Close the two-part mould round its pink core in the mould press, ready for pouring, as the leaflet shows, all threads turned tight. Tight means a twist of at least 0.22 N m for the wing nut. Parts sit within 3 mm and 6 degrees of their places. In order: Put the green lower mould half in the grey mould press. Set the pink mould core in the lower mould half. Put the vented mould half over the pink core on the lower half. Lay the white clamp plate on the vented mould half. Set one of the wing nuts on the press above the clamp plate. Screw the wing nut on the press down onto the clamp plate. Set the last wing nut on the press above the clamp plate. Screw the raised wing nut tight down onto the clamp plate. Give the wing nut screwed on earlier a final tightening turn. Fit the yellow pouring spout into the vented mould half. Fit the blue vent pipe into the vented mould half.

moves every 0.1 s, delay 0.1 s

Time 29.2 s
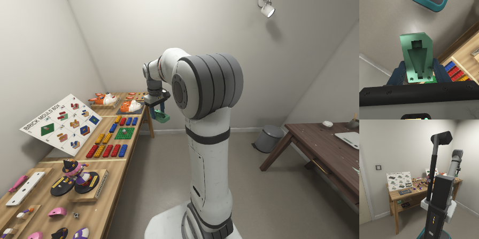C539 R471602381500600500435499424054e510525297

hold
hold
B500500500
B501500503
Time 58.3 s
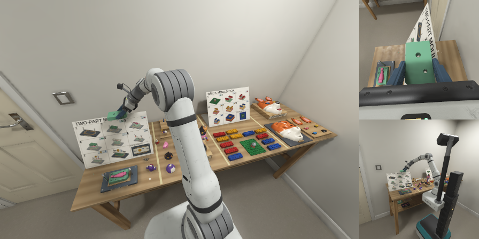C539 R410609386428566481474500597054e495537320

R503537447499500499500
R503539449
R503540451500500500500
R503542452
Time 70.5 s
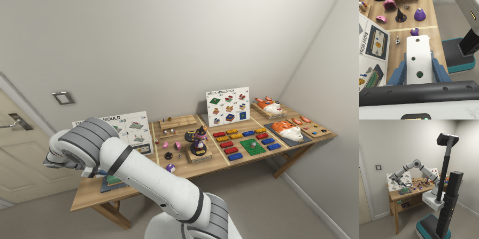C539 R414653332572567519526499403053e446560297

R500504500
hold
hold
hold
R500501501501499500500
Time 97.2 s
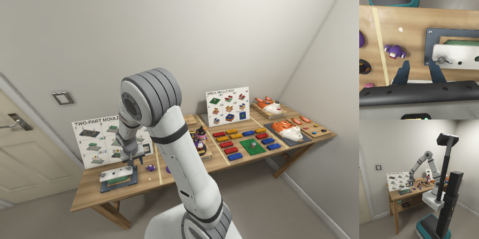C539 R439662341500600501408500460040e486532302

R482500482500495499500
R473501499500495500500
R472500514500495500500
R481500526500495500500
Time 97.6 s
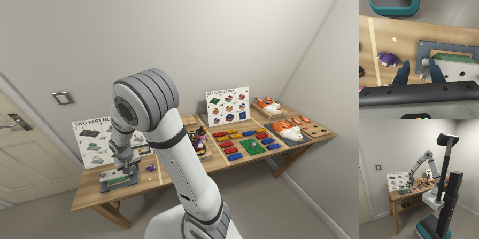C539 R434662334500600501411501454039e483532299

R493500532500495501500
R510500526499495501500
R522499515500496501500
R527500497500495500500
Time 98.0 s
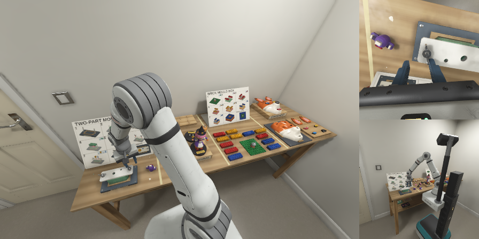C539 R430662344500600500415500447040e481535305

R525500483501495500500
R514500473500495499500
R501500470500495499500
R485500480500495499500
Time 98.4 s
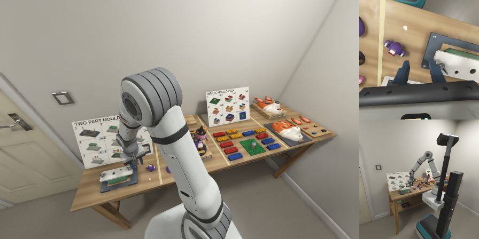C539 R439662340500600500419500442040e485532302

R474500493500495500500
R471500510500495500500
R475500522499495500500
R488500530500495501500
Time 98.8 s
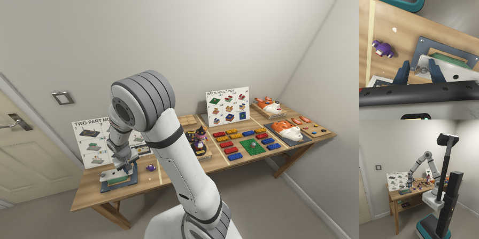C539 R431663336501600501423501436040e481533301

R504501529500495501500
R520500517500495501500
R527500503500495500500
R527500487500495500500
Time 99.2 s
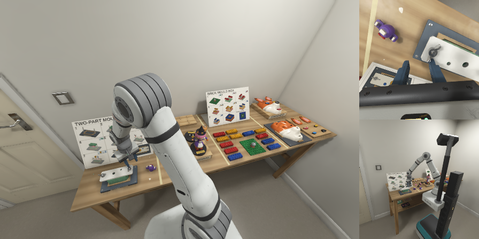C539 R431663346500600500428500431040e481536306

R520500475501495500500
R505500472500495499500
R489499477500495499500
R477500492500495500500
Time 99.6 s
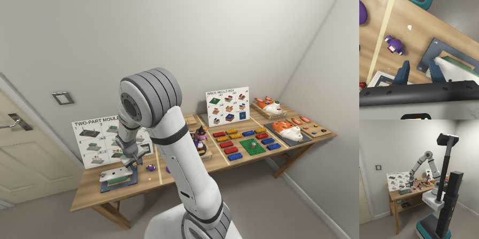C539 R438663339500600501433500426040e485532301

R473500504500495500500
R479500505
R488500499
R497500495
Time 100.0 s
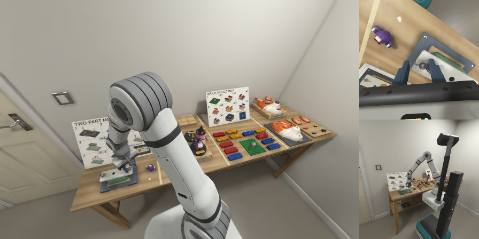C539 R429663337500600501438501422040e480534301

hold
hold
hold
R501499500500500500493
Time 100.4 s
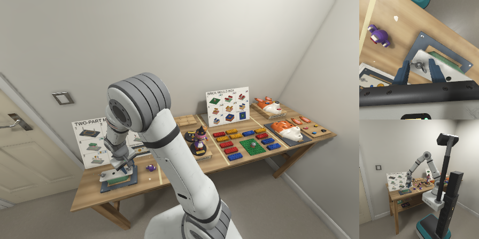C539 R429663336500600501438501422040e480534301

hold
R500500500
R500500500500500500493
hold
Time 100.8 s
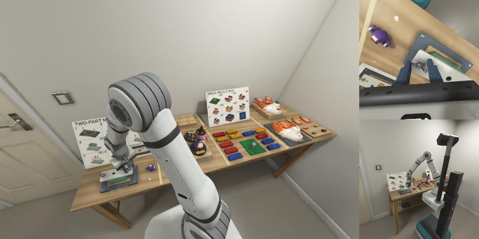C539 R429663336500600501438501422033e480534301

R500500500500500500493
hold
R500500500500500500493
hold
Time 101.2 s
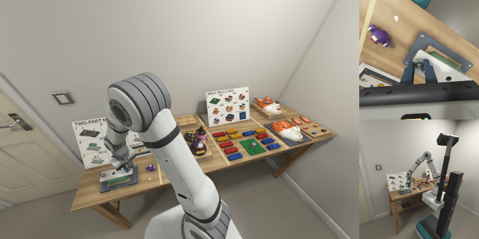C539 R429663336500600501438501422019e480534301

R500500500500500500494
hold
R500500500500500500494
R500500500500504500500
R500500500500521500500
R500500500500539500500
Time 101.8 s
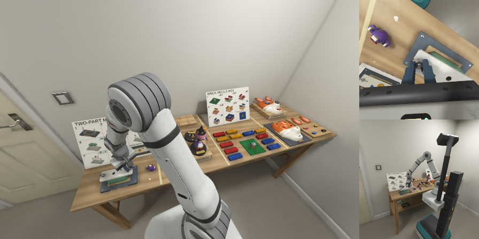C539 R429663336500600501437501423015e480534301

R500500500500549500500
R500500500500551500500
R500500500500551500500
R500500500500551500500
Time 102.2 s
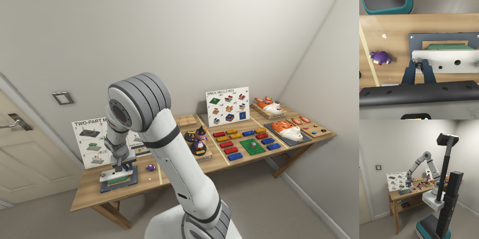C539 R429663336500600500403500475015e480534301

R500500500500551500500
R500500500500552499500
R500500500500552499500
R500500500500552500500
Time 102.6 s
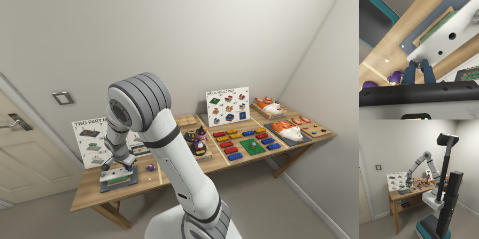C539 R428663336500600500411500545015e480534301

R500500500500553500500
R500500500500551500500
R500500500500542500504
R500500500500531500500
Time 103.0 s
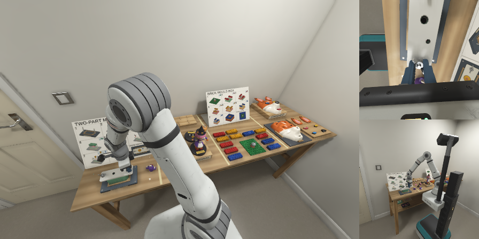C539 R429663336500600500463500593016e480534301

R500500500500519499500
hold
hold
hold
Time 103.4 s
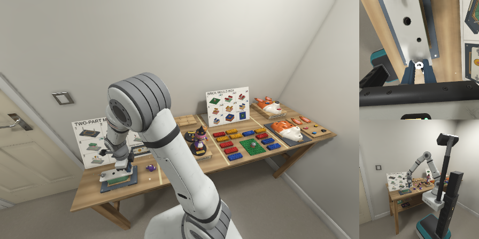C539 R429663336500600500490500600016e480534301

hold
hold
hold
R500500500500510500500
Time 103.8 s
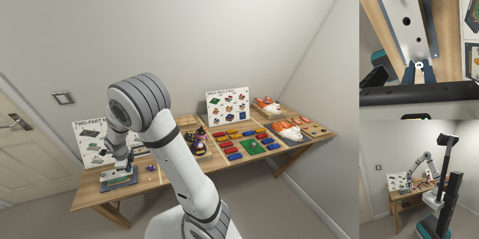C539 R429663336500600500491500600016e480534301

R500500500500518500500
R500500500500515500500
R500500500500508500500
hold
